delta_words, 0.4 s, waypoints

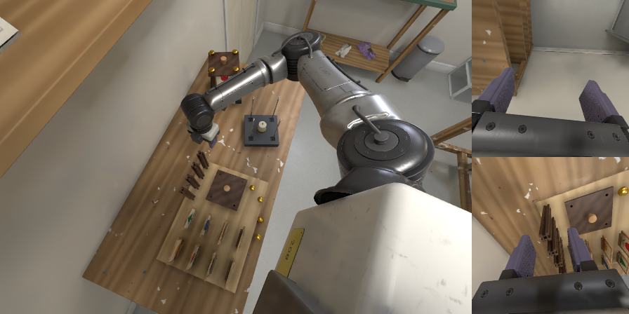R -108 611 311, 0 100 0, 88 0 -48, 48. L -346 575 -460, 0 100 0, -46 0 -89, 94. Base. Head -62 68. Camera 862, 0 93 37, 100 0 0

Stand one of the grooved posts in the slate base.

R left 34 down 41 near 25 ccw 9 L right 0 B500500500
